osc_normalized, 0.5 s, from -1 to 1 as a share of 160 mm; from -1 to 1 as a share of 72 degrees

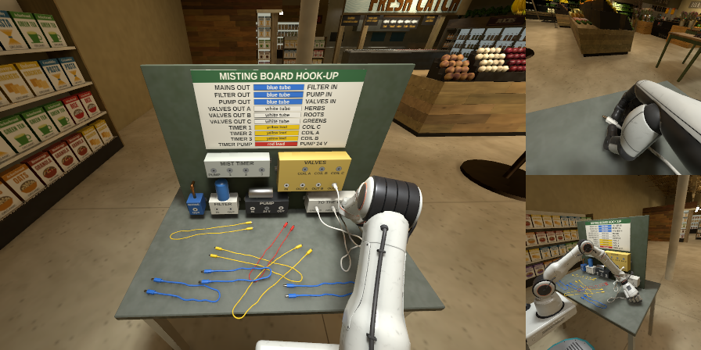R 641 -375 780, 38 -27 -88, -59 -81 0, 2, tips 24 49 155, 26 82 157, 9 61 105, -14 57 94, -30 56 84. Base. Camera 29 159 1584, 80 3 -59, 4 -100 0

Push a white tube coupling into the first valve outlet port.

[-0.001, -0.002, -0.011, 0.000, 0.000, 0.000, 0.99, 0.006, 0.027, -0.009, 0.004, -0.011, -0.010, 0.002, -0.002, -0.045, 0.000, 0.000, -0.039, 0.004, 0.007, -0.037, 0.000, 0.000, 0.000]
